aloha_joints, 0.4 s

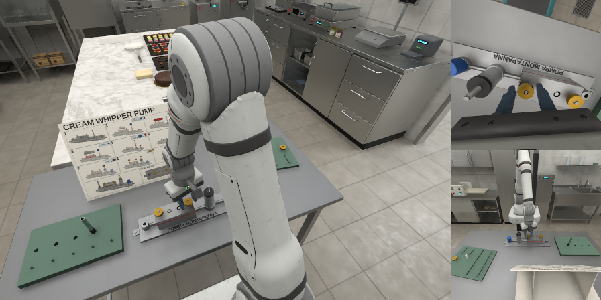R joints -12 20 131 0 29 -8, 437 82 82, 0 0 -100, -33 94 0, 39. Torso joints 578. Base. Camera 1 119 715, 68 -27 -68, -37 -93 0
[-0.212, 0.351, 2.288, 0.008, 0.499, -0.132, 0.36, 0.578, 0.000, 0.000, 0.000]

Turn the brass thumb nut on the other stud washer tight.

[-0.212, 0.350, 2.289, 0.006, 0.497, -1.038, 0.36, 0.578, 0.000, 0.000, 0.000]
